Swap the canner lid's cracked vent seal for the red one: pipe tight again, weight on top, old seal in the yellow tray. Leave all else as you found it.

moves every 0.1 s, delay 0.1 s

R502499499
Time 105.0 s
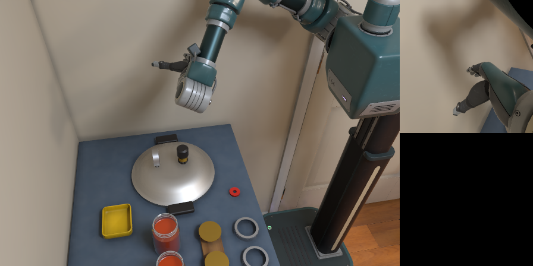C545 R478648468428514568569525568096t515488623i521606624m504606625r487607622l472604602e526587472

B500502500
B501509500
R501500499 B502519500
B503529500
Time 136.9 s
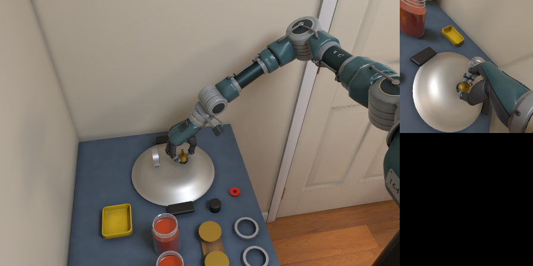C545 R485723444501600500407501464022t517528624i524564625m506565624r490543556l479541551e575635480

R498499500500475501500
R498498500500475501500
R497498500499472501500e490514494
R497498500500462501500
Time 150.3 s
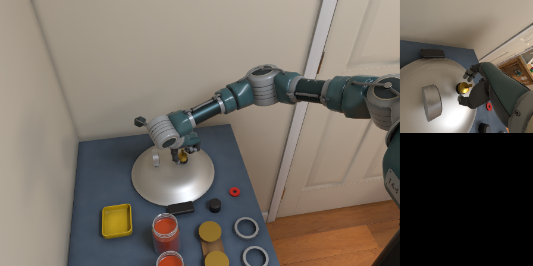C545 R485722445500600500555500584046t515516624i524578625m506577625r490540566l478539559e545658455

R500500499
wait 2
Rm500499500
Rt500506501i500494501m500494500
Rt500511501i500488501m500488500
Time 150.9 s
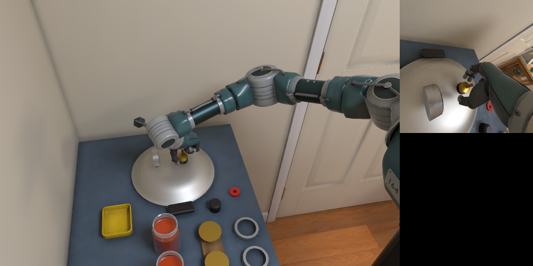C545 R485723444501600500554500584046t515516624i524578625m506577625r490540566l478539559e545658454

Rt500511500i500488500m500488500
Rt500502499i499497499m500498499
Rt501509498i499495499m500496499r500500499l500500499
Rt502516496i499493498m500493497r500500497l501500497
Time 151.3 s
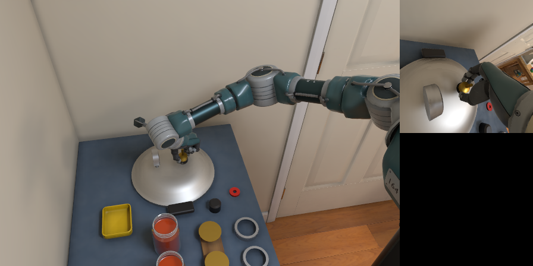C545 R485723444501600500554500584027t515525624i524567625m506567625r490540566l478539559e545658454

Rt502520495i499490498m500490497
Rr500500497l501501497
R501499499501485501500t501516495r500500497l501500498
R501499499501463501500t500513496i499494498m500494498l500500498
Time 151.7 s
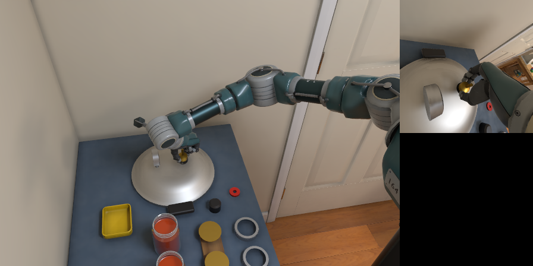C545 R485723444500600500548500588022t515528624i523565625m506566625r490540562l479540556e546657455

R502499500500446501500r500500497l500500498
R501499500500441500500l500500498
R501499500501441500500t501516496m499493498r500501497l500501498e532479532
R501499500501441501500t501518495i499493498m499492497l500501498
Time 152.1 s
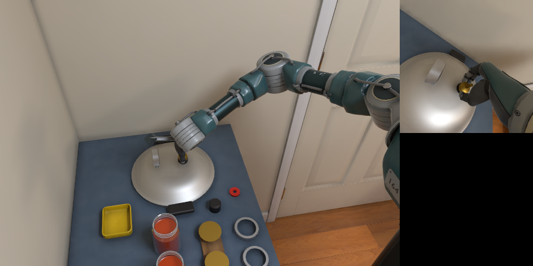C545 R484722444500600500481500598023t515527624i523565625m506565625r490540559l479540553e554653464

R501499500500440501500t501520494i499492498
R501498500500440500500m500492497r499501498l500501499
R500498500500445501500l500501499
R500498500499451501500r500501499
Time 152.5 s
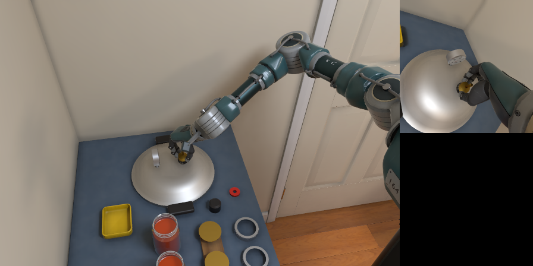C545 R485722444501600501414500550022t516527624i523565625m506565625r490542557l478541552e568644476

R500498500499456501500e517483509
R500499500499463501500
R500498500499470501500
R500498501500474501500
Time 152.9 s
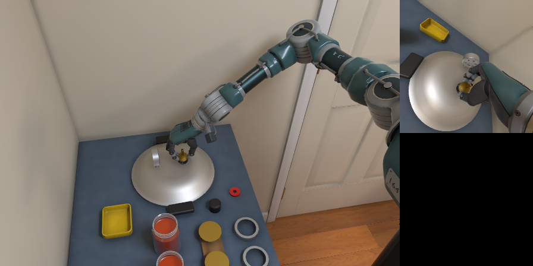C545 R485722444501600500401501489022t516528624i524565625m506565625r490542556l478542551e576637480

R499499500500474501500
R499498500500474501500
R499498500499475500500t498519494r499501499
R499498500499474500500
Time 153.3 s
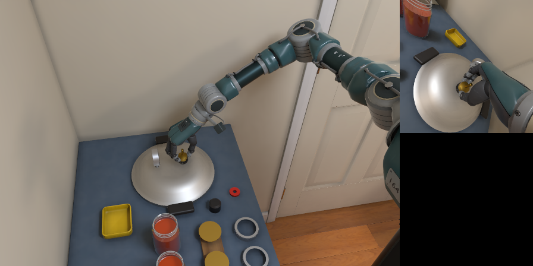C545 R485722444500600501410500457022t517528624i524565625m506564625r490542556l478542551e576637480

R499498499500474501500
R499498499500474501500
R499498499499468500500e481510491
R499498499499459500500
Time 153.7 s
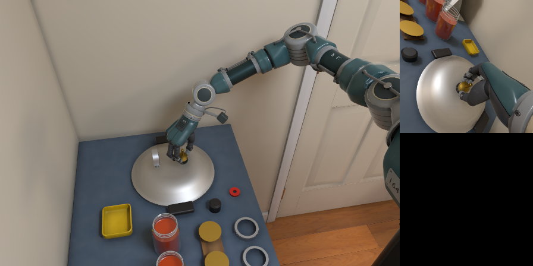C545 R485722444500600501432501427022t516528624i524565625m506564625r490543556l478542551e573639479

R499498499500452501500
R499499499500447501500e459518474
R499499499500443500500
R499499498500440499500
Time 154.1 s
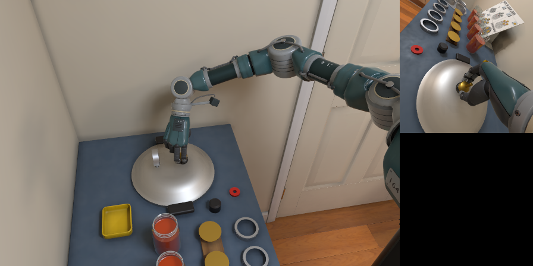C545 R485723445499600500495500400022t516528624i524566625m506565625r490543556l478542551e561645472

R500499498501440499500t497518495i499490497
R501499498501440500500e454503453
R501499498501447500500
R501499498501468499500
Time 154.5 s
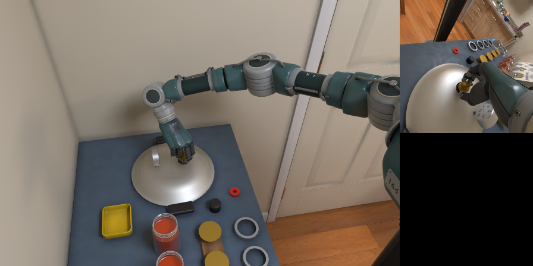C545 R485722445500600500572500430021t515529624i524565625m506565625r490543556l478542551e543649455

R501499498
hold
hold
R501499498500504500500t499511497i498494498m500494498
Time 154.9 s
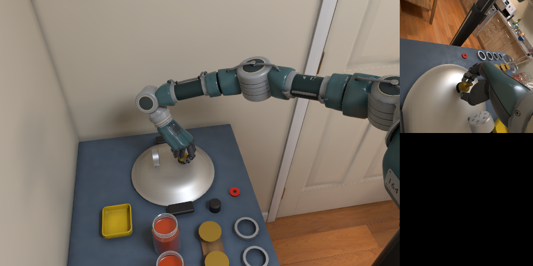C545 R485722445501600500583499444021t514529624i525565625m506565625r490543556l478542551e538649450

R501499498500511500500t500503500i500499500m500498500
R501499498500529500500t500499500i500501500m500501500
R501499498500547500500t500499500i500501500m500501500
R501498499500557500500t500498500i500501500m500502500e539495540
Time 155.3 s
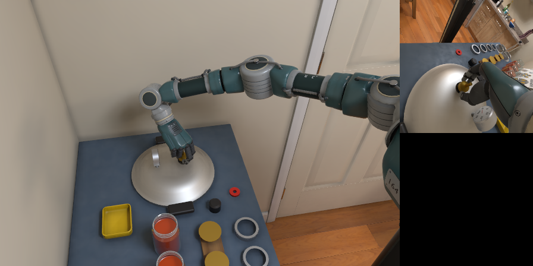C545 R484723444501600501557500418025t514527624i525568625m506566625r490543556l478542551e544650456

R502497500499560500500t501498500i500502500m500503500
R502497499499560500500t501493500i500506500m500507500r500499502l500499501
R502498499499559500500t501491500i499509500m500509500r500498506l501497503
R501498499499555501500r500498506l500499504
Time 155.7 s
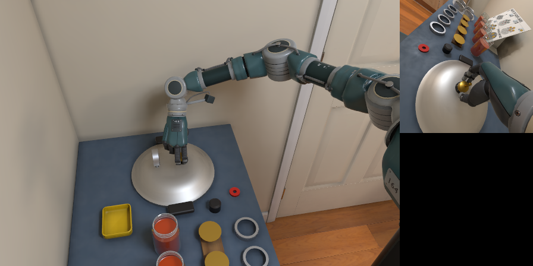C545 R484722444501600501487501401034t515522624i525572625m506572625r490542557l478541552e558646469

R501498499499551501500r501498504l500499503
R501498499499544501500t500498500r500500504l500500502
R501499499499535500500l500500503
R502499499499529500500r500501503
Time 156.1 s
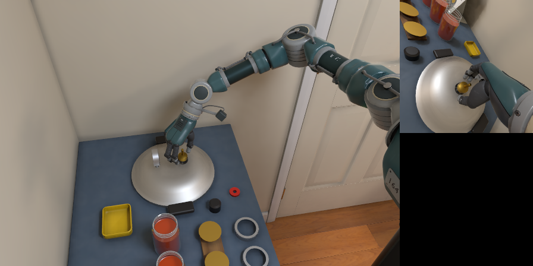C545 R484722445501600500427500431045t515517624i524577625m506577625r490540563l478539556e572640478

R502499499500527500500r500500502l501500502
R502499498500526500500l501500502
R502499498500526500500
R501500498500526500500l500500501
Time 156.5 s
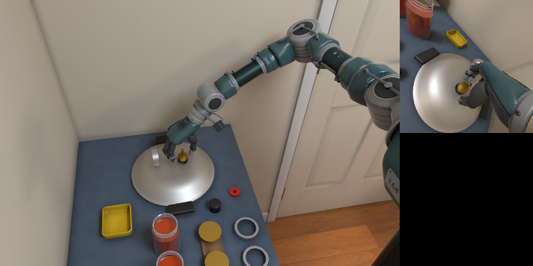C545 R485722445501600500407501463046t515516624i524577625m506577625r490540566l479540559e576637480

R501500499500526500500
R501499499500526501500
R501499499500531500500
R501500499500539500500
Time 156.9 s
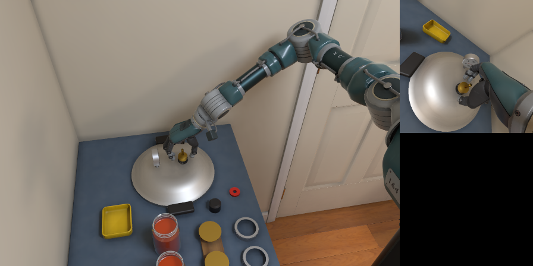C545 R485722444500600499400500500046t515516624i524577625m506577625r490540566l478540559e576637480

R501500499500546500500e480509491
R501499499500552500500
R500498499501556500500
R502500499501559499500
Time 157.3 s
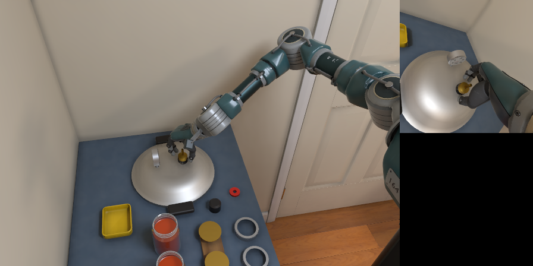C545 R484722444499600499422500562046t515516624i524577625m506577625r490540566l478540559e569641477

R502501499500559499500
R502500499500559499500
R502500499500559499500e465516468
R502499498500559498500
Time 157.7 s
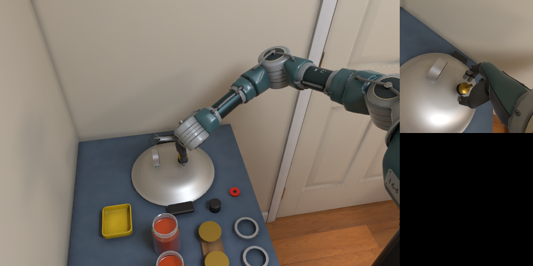C545 R484722445498600500494500600046t515516624i524577625m506577625r490540566l478540559e555651466

R502499498499555499500
R503500498499536499500
hold
hold
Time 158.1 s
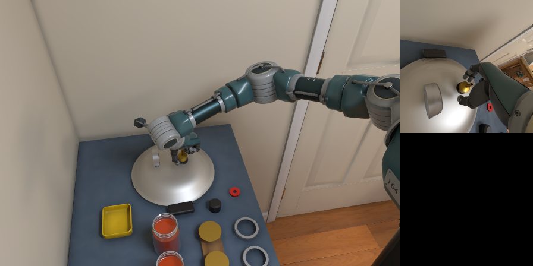C545 R485722444499600500554500584046t515516624i524577625m506577625r490540566l478540559e545656455

R501499499500500500500
hold
hold
Rt500503500i500497500m501497500
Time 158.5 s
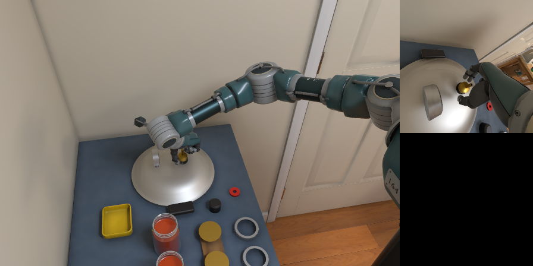C545 R485722444500600500555500584046t515516624i524577625m506577625r490540566l478540559e545656455

Rt500508500i500491500m501492500
Rt500512500i500488500m500488500
Rt500508500i500492500m500493500
Rt501505499i500497499m500497499
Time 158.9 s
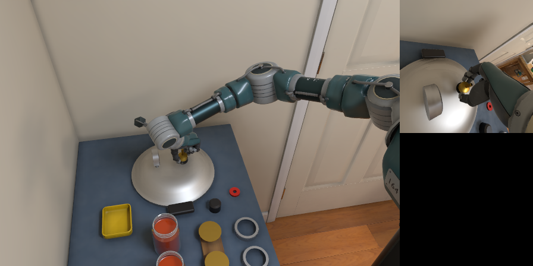C545 R485722444500600500555500584027t515525624i524567626m506568625r490540566l478540559e545656455

Rt501511497i499495498m500495498r500500497l501500498
Rt502518495i499491498m499491497
Ri499491498r500500497l501500497
R502499499500496500500t502518495i499491498m500491497r500500497
R502499500500476500500m500491497l500500498
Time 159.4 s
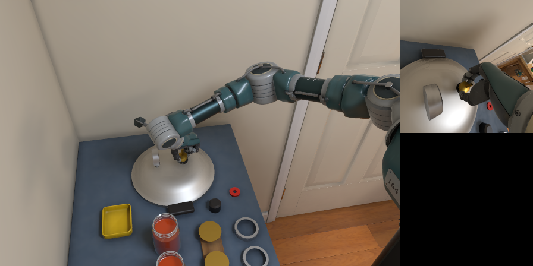C545 R485722444500600500554500584022t515528624i524565625m506565625r490540563l479540556e545656455

R501499500501455500500t501518495r500500497l500500498
R501498500501443500500l500501498
R501498500500441500500t501519494r500501497l500501498e529479531
R501499500500441501500
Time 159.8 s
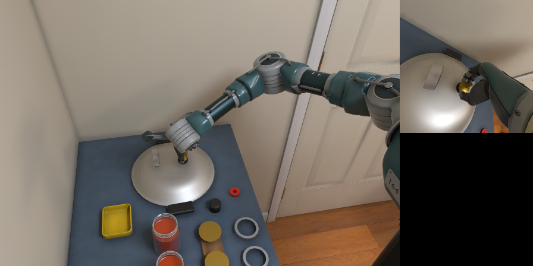C545 R485722444500600500483500599021t515528624i524564625m506565625r490540559l479540554e554650466

R501499500500441501500r500501498l500501498
R501498500500440501500
R500498500500441501500r500501498l500501498
R500498500500447501500
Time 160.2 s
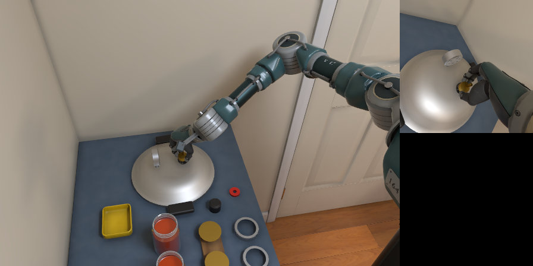C545 R485722444500600500420500561021t516528624i524565625m506565625r490541557l478541552e566644475

R500498500500454501500
R500498500499459501500t500518494i498491497r499502499
R500498500499466501500
R500498500499471501500
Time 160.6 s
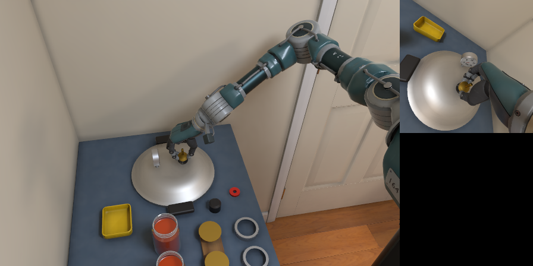C545 R485722444501600500400501495021t516528624i524565625m506565625r490543556l478542551e576637480

R500498500500474501500
R500498500500475501500
R500498500500475500500
R499498500500474500500
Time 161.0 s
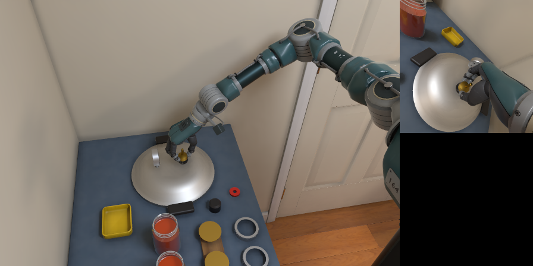C545 R485722444500600500407500463021t516528624i524565625m506565625r490543556l478542551e577637480

R499498500499473500500
R499498499499473501500t498518494
R499497499500472501500
R499497499500464500500
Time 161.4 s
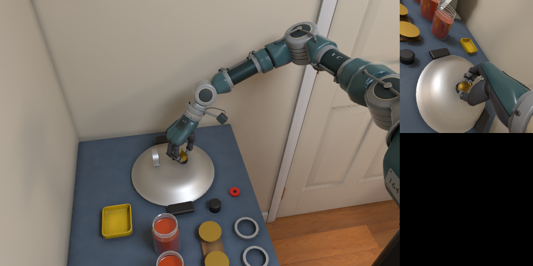C545 R485722445500600500428500431021t516528624i524565625m506564625r490543556l478542551e574639479

R499498499500455500500e471515484
R499498499500448501500
R499498499500443501500
R500498499500441500500
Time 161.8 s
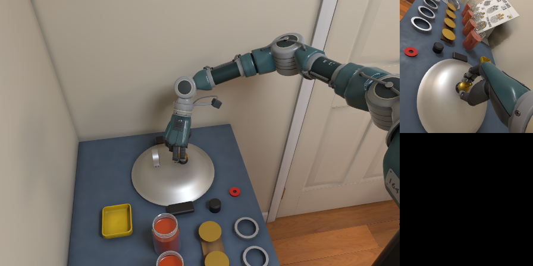C545 R485722445499600500485500401021t516529624i524565625m506565625r490543556l478542551e564644474

R500498499500440499500
R500498498501440499500e449505451
R501498498501441500500t497517495
R501498498501457500500
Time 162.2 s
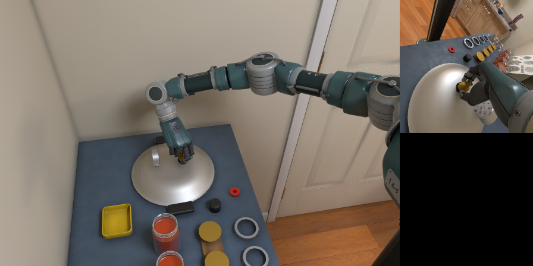C545 R485722445500600499564500423021t516529623i524566625m506565625r490543556l478542551e545650457

R501498498501480499500
hold
hold
R501498498501504500500t499515496m500491497
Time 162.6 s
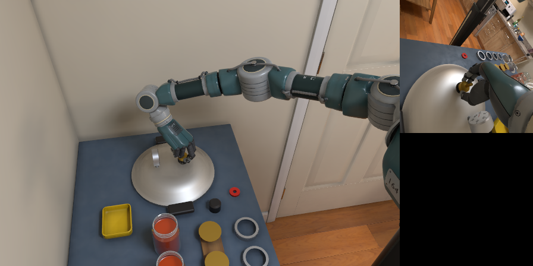C545 R485722445500600499583499444021t514529624i524566625m506566625r490543556l478542551e538649450

R501498498501511500500t500507498i499496499m500496498
R501499498500529500500t501500500i500501500m500500499
R501499498499547500500t501499500m500501500e525499529
R501498498499557500500t500498500i500502500m500501500
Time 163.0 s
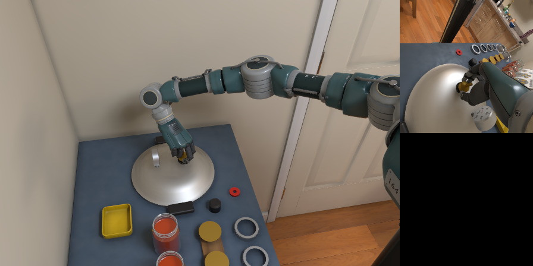C545 R485722445500600500565500424024t514528624i524567625m506567625r490543556l478542551e541650453

R502498499499560499500t500498500i500501500m500502501
R502497499499560499500t500497500i500503500m500504500
R502497499499559500500t501490500i500509500m500510500r500498504l500498504
R501498499499555500500l500499503e540481526
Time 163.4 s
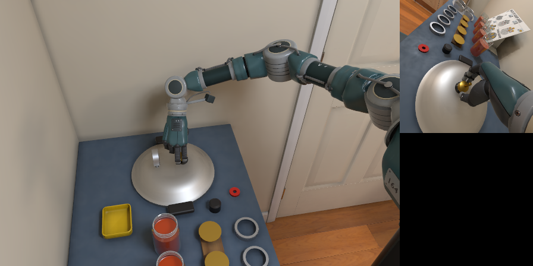C545 R484722445501600501487501401030t514525624i524570625m506570625r490543556l478542551e558647470

R501499499499551500500r500498507l501498506
R501499498499544500500r500499504l501500503
R502499498499535501500r500500504l500500503
R502499499500529501500r500500502l500500502
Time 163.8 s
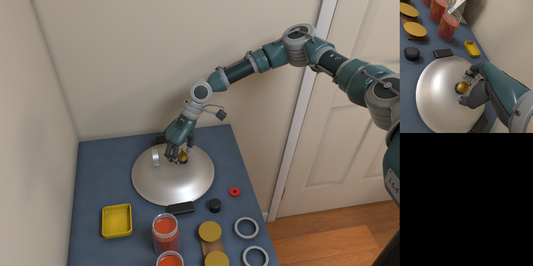C545 R484722445501600500427500431046t515517624i524578625m506577625r490541563l478540556e572640478

R502499499500526500500r500500502
R501499498500526500500r500500502
R501500498500526500500l501500501
R501499498500526500500r500499501
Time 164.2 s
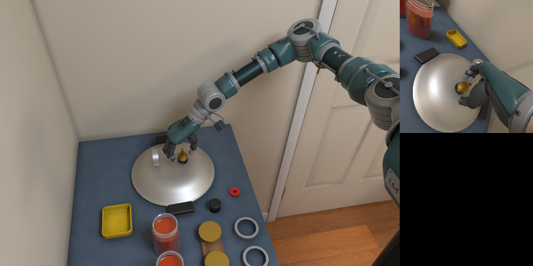C545 R484722445500600500407500463046t515516624i524578625m506578625r490541565l478540558e576637480

R502500499500526500500
R501499499500527500500l500499501
R501500499500531500500
R501499499500539500500
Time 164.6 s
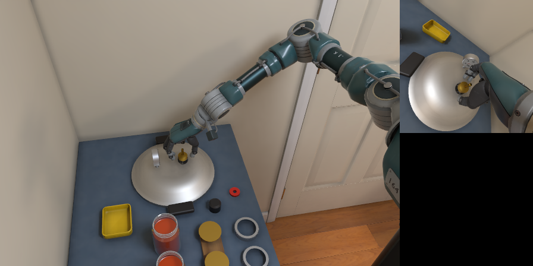C545 R485722445500600500400500500046t515516624i524578625m506578625r490540566l479539559e576637480

R501499499500545500500
R500499499500552500500
R500500499500556500500e466521480
R501500499500559499500
